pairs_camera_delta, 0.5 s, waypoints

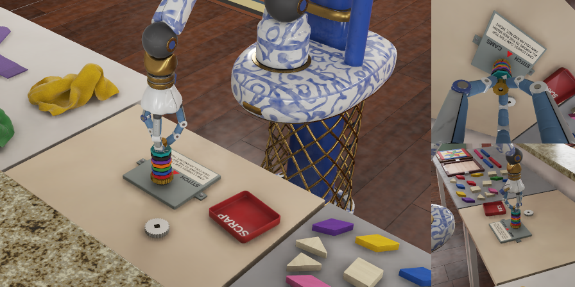R -121 -6 1518, -2 83 56, 76 37 -53, 21, tips 0 -20 145, 12 7 144, -18 11 146. Base. Camera 980, 2 -83 -56

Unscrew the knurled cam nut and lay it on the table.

position x=-5 y=+0 z=-3 rotation rx=+1.1 ry=-46.8 rz=-31.0 grip=-16 thumb thumb_x=+0 thumb_y=+17 thumb_z=-9 index index_x=-14 index_y=-8 index_z=-9 middle middle_x=+21 middle_y=-17 middle_z=-15 | base forward=+1 left=+0 turn_left=+0.0
